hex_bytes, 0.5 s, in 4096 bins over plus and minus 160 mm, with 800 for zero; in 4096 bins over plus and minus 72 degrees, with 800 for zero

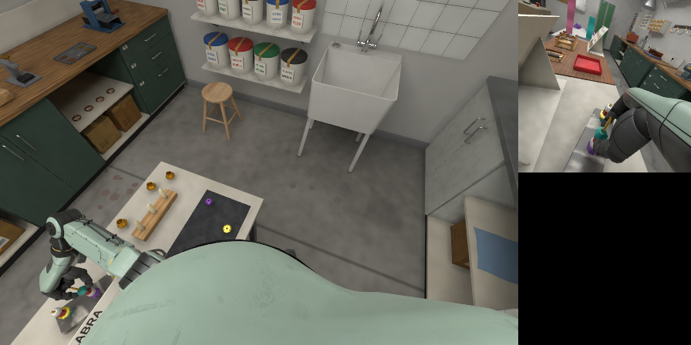R -587 839 107, 18 96 -20, -74 0 -67, 14, tips 20 32 149, 20 78 151, 9 53 80, -13 50 72. Base. Camera 953, 0 83 56, 100 0 0

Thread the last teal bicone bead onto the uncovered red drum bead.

7FC803805800800800D1E7FF7A58027F8856802800800800800800800800800800
